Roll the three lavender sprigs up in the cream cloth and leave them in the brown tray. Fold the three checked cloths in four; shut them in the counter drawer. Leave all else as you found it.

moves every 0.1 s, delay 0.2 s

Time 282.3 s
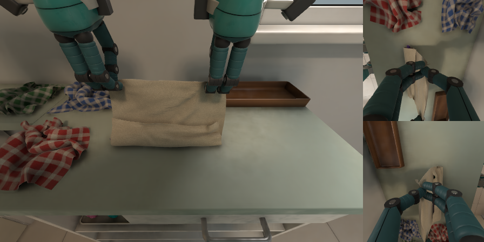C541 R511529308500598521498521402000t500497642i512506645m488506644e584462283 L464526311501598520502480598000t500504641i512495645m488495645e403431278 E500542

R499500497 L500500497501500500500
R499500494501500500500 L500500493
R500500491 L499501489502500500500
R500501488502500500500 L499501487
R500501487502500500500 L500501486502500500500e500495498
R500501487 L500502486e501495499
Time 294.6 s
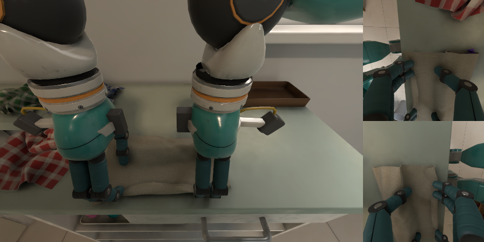C541 R505557280499600493498493400044t500466645i512527647m488527647e578481283 L467556281500600493502507600042t500532645i512473647m488473647e411448286 E500542

R501503497500500499500t500491500i500506500m500506500 L499502496t500510500i500494500m500495500
R500503497500500500500t500494500 L499502497500500500500
R500503497500500500500t500494500i500506500m500506500 L499502497t500506500i500494500m500495500
R501502497i500504500m500504500 L499502496500500500500i500496500
R501502497t500496500i500506500m500506500 Lt500504501i500495500m500494500
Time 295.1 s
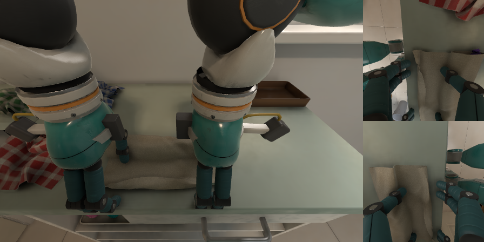C541 R505557278500600496498496400062t500455645i512534647m488534647e578481283 L467556279500600495502505600062t500544645i512465647m488466647e411448286 E500542

R500502497500501500500t500498500i500504500m500504500 L500501497t500502501
R500502497 L500501498500500501500t500500501
Rt500502501 Lt500498501
Rt500504501 Lt500496500
Rt500505501 Lt500495500
